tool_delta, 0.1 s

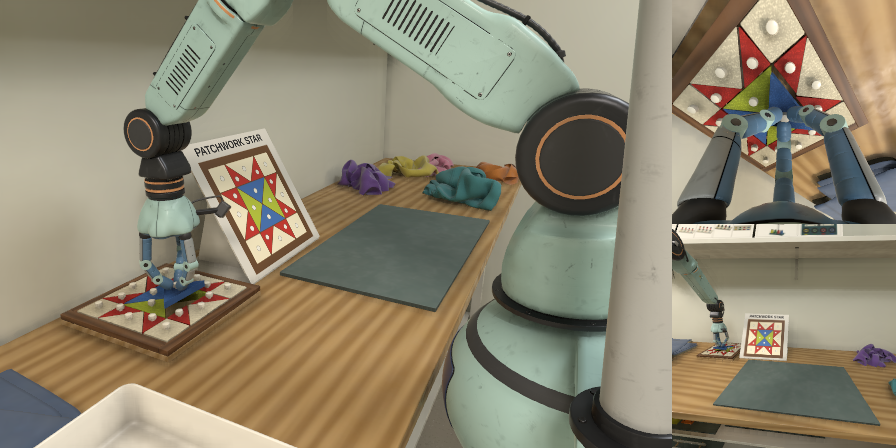R -271 352 722, 0 100 0, -7 0 -100, 7, tips 0 -11 146, 11 6 146, -10 6 146. Base. Camera 419, 0 33 95, 100 -1 0

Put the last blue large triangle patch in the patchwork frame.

R500499506500500500493t500505498i494495496m506496497
